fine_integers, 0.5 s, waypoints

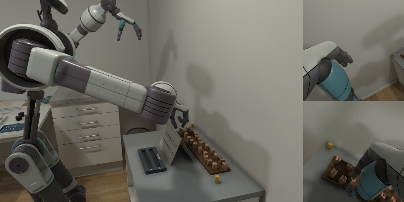R 694 59 86, 3 0 -100, 100 -3 3, 10, tips 22 36 153, 23 80 155, 9 54 93. L 480 462 584, 0 0 -100, -100 0 0, 119, tips 21 14 152, 30 -130 154, 6 -130 154. Base. Camera 278 -1092 619, 20 93 -30, 97 -22 -3
69444,5856,8596,22433,21717,327,1024,2151,3623,15326,2326,7963,15510,875,5411,9329,48009,46235,58369,22179,-22216,37,11900,2137,1352,15193,2992,-12959,15360,575,-13010,15448,0,0,0

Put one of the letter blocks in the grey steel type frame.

71031,7133,7586,22434,21717,335,1053,2165,3617,15325,2278,7990,15537,874,5406,9333,48016,46232,58365,22178,-22216,37,11900,2137,1352,15193,2992,-12959,15360,575,-13010,15448,-7,-17,0
